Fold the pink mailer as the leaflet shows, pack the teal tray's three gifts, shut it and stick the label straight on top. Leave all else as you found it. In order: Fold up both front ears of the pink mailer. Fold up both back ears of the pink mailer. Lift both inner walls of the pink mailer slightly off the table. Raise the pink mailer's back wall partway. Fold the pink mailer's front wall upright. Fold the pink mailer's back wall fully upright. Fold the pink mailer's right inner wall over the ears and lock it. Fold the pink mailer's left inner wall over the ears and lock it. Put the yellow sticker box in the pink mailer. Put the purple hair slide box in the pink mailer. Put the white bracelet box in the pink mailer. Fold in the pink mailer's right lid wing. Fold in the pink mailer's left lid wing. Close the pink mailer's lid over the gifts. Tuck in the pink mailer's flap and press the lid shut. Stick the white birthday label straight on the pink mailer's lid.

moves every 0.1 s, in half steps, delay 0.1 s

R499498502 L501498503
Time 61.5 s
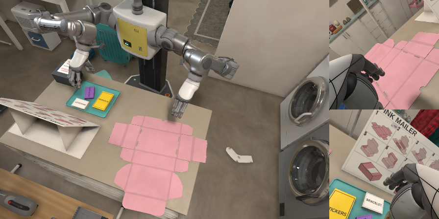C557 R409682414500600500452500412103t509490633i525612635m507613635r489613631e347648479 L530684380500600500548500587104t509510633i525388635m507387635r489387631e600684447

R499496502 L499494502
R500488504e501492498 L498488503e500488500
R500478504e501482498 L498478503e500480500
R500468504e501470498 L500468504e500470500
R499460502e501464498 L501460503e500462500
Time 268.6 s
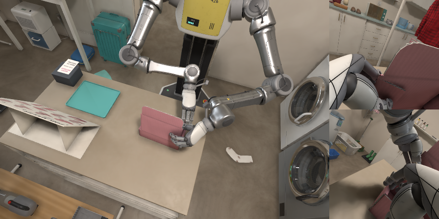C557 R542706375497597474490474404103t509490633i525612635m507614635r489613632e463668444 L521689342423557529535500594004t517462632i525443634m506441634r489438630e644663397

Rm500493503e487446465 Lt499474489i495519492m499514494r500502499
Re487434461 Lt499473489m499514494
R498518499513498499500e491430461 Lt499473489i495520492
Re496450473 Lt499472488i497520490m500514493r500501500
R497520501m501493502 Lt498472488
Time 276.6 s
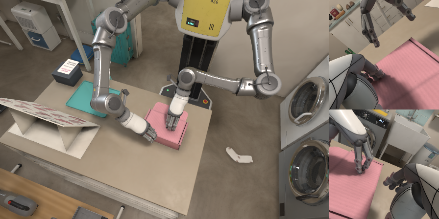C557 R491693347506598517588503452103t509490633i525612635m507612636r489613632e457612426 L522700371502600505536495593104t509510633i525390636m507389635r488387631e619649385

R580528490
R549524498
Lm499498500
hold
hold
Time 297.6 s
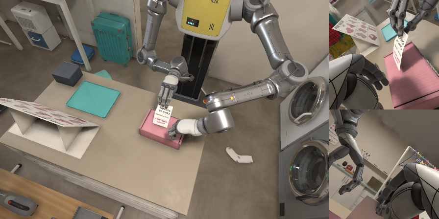C557 R511679374472564429477423440000t518544633i525556635m507557635r489554630e481704487 L531688341497600501598503480048t513481634i525417635m506417635r489416631e629627380

R482512462498508496500t497510497i498494498e489486465
R483524460t497510497e489488472
R489536476t497511497e493494493
R500540504t497511496i499493497e497504512
R508538524t497511496i499492497m499495497e500508526
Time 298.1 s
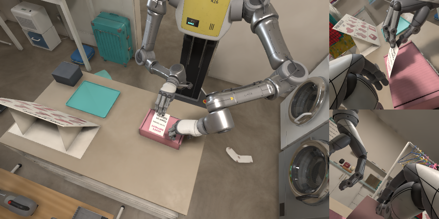C557 R508686368471564429474423441000t518544634i524556635m507557635r489554630e480703484 L531688341497600501598503480048t513481634i525417635m506417635r489416631e629627380

R511538531497500501500t497511496e499510531
R507538526493500503500t497511496
R505536518491500504500t496511496
R504532512491500504500t496511496
R502520508t496511496
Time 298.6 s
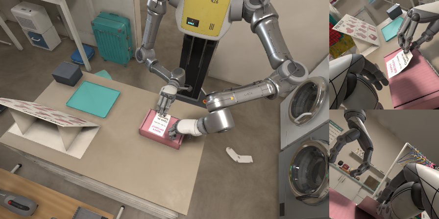C557 R510696373469559426475420446000t518544634i525556635m506557635r489554630e479705492 L531688341497600501598503480048t513481634i525417635m506417635r489416631e629628380

Rt496511496
Rt496511496m500495498
Rt496511496
Rt496511496
Rt496511496
Rt496511496
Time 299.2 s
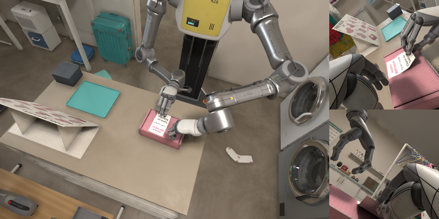C557 R510697373469559425476419446000t518544634i525556635m507557635r489554630e479705492 L531688341497600501598503480048t513481634i525417635m506417635r489416631e629628380

R501496503t496511496
Rt496511496
Rt496511496
Rt496511496
Rt496511496
Rt496511496 L491500511500502504500
Rt496511496 L469508530503506514500e495518504
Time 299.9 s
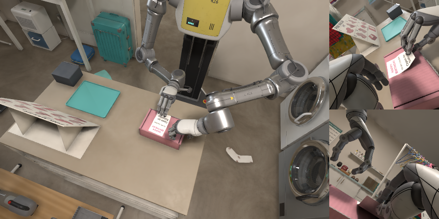C557 R511696373469559425476419446000t518544634i525556635m507557635r489554630e479705492 L531688341497600501598503480048t513481634i525417635m506417635r489416631e629628380

Rt496511496 L450516549507508523500
Rt496511496 L443520556506510528500
Rt496511496 L445524553504512527500
Rt496511496 L455538545505514522500
Rt496511496 L467546533505514515500
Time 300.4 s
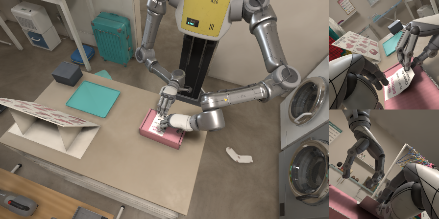C557 R511696373469559425476419446000t518544634i525556635m507557635r489554630e479705492 L517693353477597507593524472048t513481634i525417635m506417635r489416631e626640382

Rt496511496 L483540520
Rt496511496 L492526509498502496500
R499500502t495511496 L495516504493500481500
Rt495511496 L491518506489500472500e458466485
R498502499t495511495 L488520507490500467500e450460485
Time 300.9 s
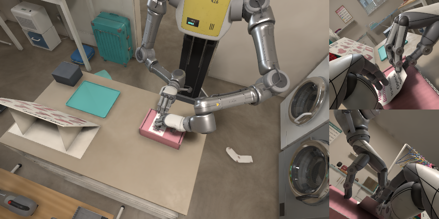C557 R511696373469559425476419446000t518544634i525556635m507557635r489554630e479705492 L514700356481598507592520467046t514479633i525417635m506417635r489416631e620640382

R498502499t495511496 L490518505489500472500t499503501
R498502499t495511496 L495516504494500484500
Rt496512496i499493498 L502512501499498497500
Rt496512496i499494498r500501500 L507508500504496509500
Rt495512496 L508504498505494518500
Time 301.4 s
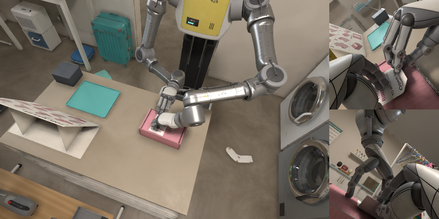C557 R510697373469559425476419446000t517544634i525556636m507557635r489554630e479705492 L512701357496600501594504467048t513482634i525418635m506417635r489416631e616636380

Rt495512496i498493497 L508504498506492520500
Rt495512496 L507504497505486518500
Rt495511496 L503506495502476511500
Rt495511495 L499510494502468501500
Rt495511495 L495514497500470488500
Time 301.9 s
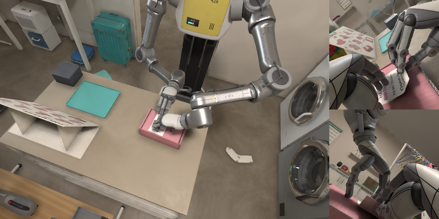C557 R510697373469559425476419446000t517544634i525556636m507557635r489555630e479705492 L513700355484599503597516481047t513481634i525417635m506417635r489416631e623638382

Rt495512495 L493518500499478480500e477478492
Rt495512496 L494520501497488482500
Rt497507498i499496499m500497499 L498518503499496490500
R498496499t499501500i500499500m500499500 L501516503500498496500
R499494497t500499500i500501500m500501500
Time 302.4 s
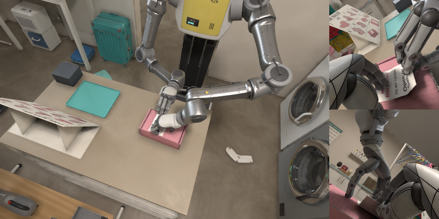C557 R510697373469559425476419446000t517543634i525556636m507556635r489555630e479705492 L511702354497600500600503494049t513482634i525417635m506417635r489416631e618633380

R499494497r500501500
R499494497t500501500i500499500m500499500r500499500
R499494497t500501500i500499500m500499500r500501500
R501494498t500498500i500502500m500502500r500503500
Rt499494499i500507499m500508500r500508500 Lm500499501
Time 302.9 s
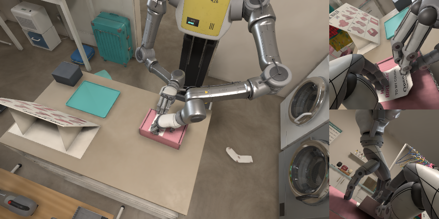C557 R510696372469559425475419446000t517542634i525556636m507557636r489555630e479704491 L511702354498600500600502494049t513482634i525417635m506417635r489416631e618633380

R502498501t498488499i500514499m500512499r500510501
Rt497484499i500514500m500512500r500510501 Lt500499500
Rt497482499i500512500m500511500r500511501
Rt498485499r500510500
Rt498489499r500507500
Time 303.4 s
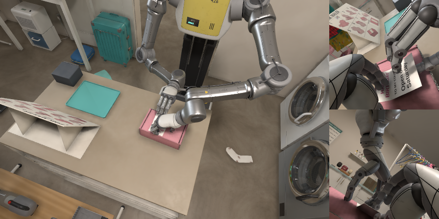C557 R511696372469559425476419446033t514524633i525573635m507573635r489570631e479704491 L511702354498600500600502494049t513482634i525417635m507417635r489416631e618633380

Rt499494500
R500498507m499500500 Lm500499502
R501500513500500500500t500499501 Lt500498501
R504500517t500499501i500501500r500499500
R508500521t500505501i499498500m500499500 Lm500498501
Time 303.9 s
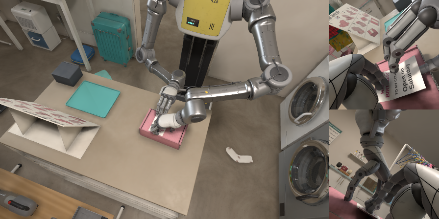C557 R511696373469558425476419447041t513518633i525575635m506575635r489575631e479705492 L511701354497600500600503494049t513482634i525417635m507418635r489416631e618633380

R507502523t501511499i499496499m500497499r500495500
R508506529t500503500i500499500m500498500r500498500 Lt500498500m500498501
R509506527t500502500i500497500m500496500r500497500e498504515
R507502519t500503501i500498501r500498500 Lt500498499m500497501
R501500506i500497500 L503516502502500501500
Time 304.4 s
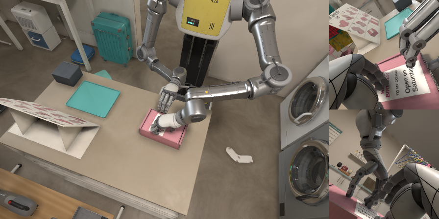C557 R513697380469559425476419447031t514524634i525572635m506571635r489571631e480706496 L512701355498600500600502494048t513482635i525417635m507418636r489416631e618634380

Rt501504500i500498500
Rt501505500
Rt500504499i500498500m500499500
Rt500500501i500501500m500500501
R498502499t500501500i500501500 Lt500497500
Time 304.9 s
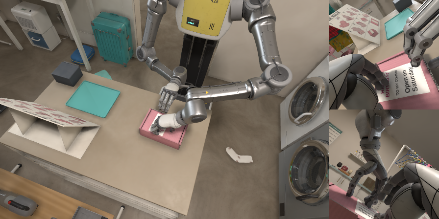C557 R513697380469559425476419447022t515531634i525569635m506570635r489570631e480706497 L512702354497600500600503494049t513482634i525417635m507417635r489416631e619634380

Rt500504499i500498499m500499499
Rt500502500i500499500m500500499
Ri500500501
Ri500501501
R500498500
R501490503503498499500t501504500i500496500m500496501r500496500
R498480503507494500500t501505500i500494500
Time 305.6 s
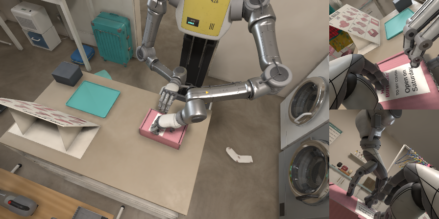C557 R513697379469559425476419447021t515532634i525569636m506570635r489570631e480706496 L512702354497600500600503494049t513482634i525417635m507417635r489416631e619634380

R489482481507494500500t501505500i500494500m500495500r500496500 Lt501496501
R477490450t501505500i500495500m500494500r500496500 Lm499497501
R473506435t500503499i500497499m500498499r500496500
R476520437t500500499i500499500m500499500r500500501e488484456
R482530458t500501500i500499500m500499500r500498500
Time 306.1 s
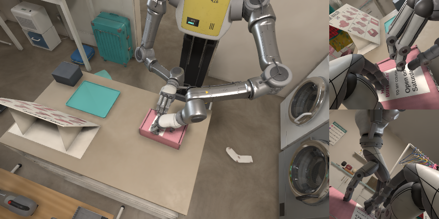C557 R509695370471562427477421443006t517539634i525561635m506563635r489563631e477703488 L512701354497600500600502494048t513481635i525417635m506417635r489416631e618634380

R490536479t500505499i500497499m500497500r500499500
R500528504t501511497i499493497m500496498 Lm500498501
R509512523t500499501i500501500m501500500
R513502532m500501500 Lt501497499
R512500534t499495502
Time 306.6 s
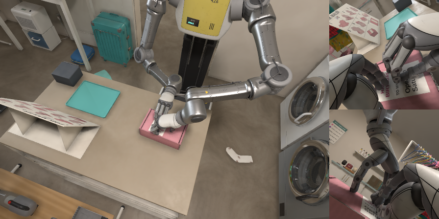C557 R509701368471562427477421443001t517543633i525559635m507560635r489562631e477704490 L512701354498600500600502494048t513481635i525417635m506417635r489416631e618633380

R510500533 Lm501498501
R511500528t499496501
R507502519
Rt499496501
R499500502
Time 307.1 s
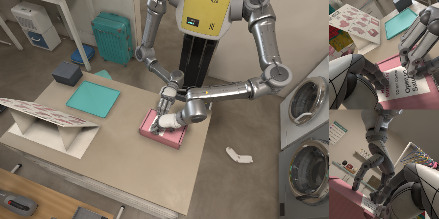C557 R511701375471562427477421443003t517542634i525561635m506561635r489562631e478705495 L512702354497600500600503494049t513482634i525417635m506416635r489416631e619634380

Rt499495501
Rt499495501 L502514504
R500486504t499494501e493498496 L502500504
R502470511t499493501i500501500m500501500r500501500 L505480503t500498500i500499500m500497501r500499500
R506456516503500499500t499493500i500505500m500505500r500504500 L529466492500504500500t499504501i500495500m500493501r500495500
R511450524506500499500t499494499i500508500m500508500r500508500 L559458478500506500500t498510500i500492500m500492499r500492500
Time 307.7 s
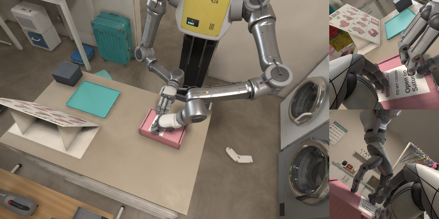C557 R511698376472562427477422442010t516536635i525562635m506562635r489563631e478705495 L512700354497600500600503494048t514479634i525416635m507414636r489416631e621632380

R514450526507500497500t499493499i500510500m500510500r500510500 L580458471500508500500t498513500i500490500m500492499r500490500
R514450523507500497500t499492500i500511500m500511501r500511500 L584462468500510500500t498513499i500489500m500492499r500489500
R512452522508500498500t498490500i500511500m500511500r500511500e514500485 L581464466500510500500t498512500i500489500m500491500r500489500e547476504
R510452521508500498500t498489500i500511500m500511500r500511500e512498481 L581464466501510498500e544476505
R509452523507500497500t498489500i500511500m500511500r500511500e506494473 L581462466501510498500e541478507
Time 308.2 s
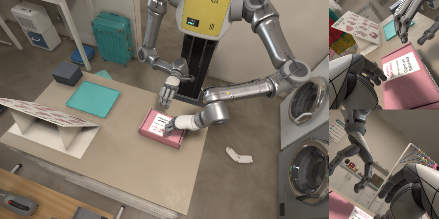C557 R515685382473568431476426437037t514524634i525578635m506578635r489579631e483706493 L533690346497600500599503486081t511498634i525400636m507400635r489399632e636625381

R509452523507500497500t498489500i500511500m500511500r500511500e493488462 L580464468501510498500e536482507
R506468516i500508500m500508500r500508500e490490467 L555476478
R503486507e496494483 L521490492
Re499498494
hold
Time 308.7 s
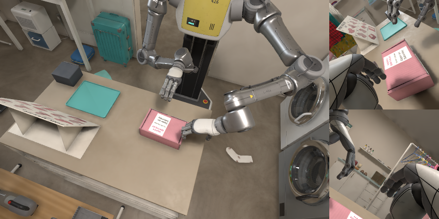C557 R517677385474571434475429434063t512511634i525591635m506591635r489591631e481704488 L546684340497600500598503480086t510500634i525398635m507399635r489398632e642622382

L498498503500500500500
hold
L501498503
R500498504
hold
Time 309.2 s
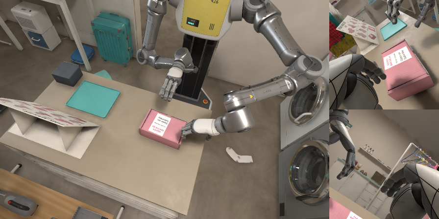C557 R517677385474570434475429434063t512511634i525591635m506591635r489592631e481704488 L546684340497600501598503480085t510500634i525398635m507399635r489398632e642622382

hold
hold
hold
hold
hold
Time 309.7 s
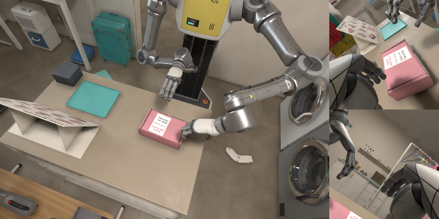C557 R517677385474570434475429434063t512511634i525591635m506591635r489592631e481704488 L546684340497600501598503480085t510500634i525398635m507399635r489398632e642622382

hold
hold
hold
hold
hold
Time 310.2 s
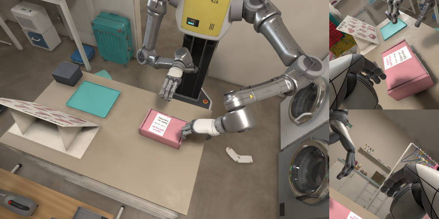C557 R517677385474570434475429434063t512511634i525591635m506591635r489592631e481704488 L546684340497600501598503480085t510500634i525398635m507399635r489398632e642622382

done
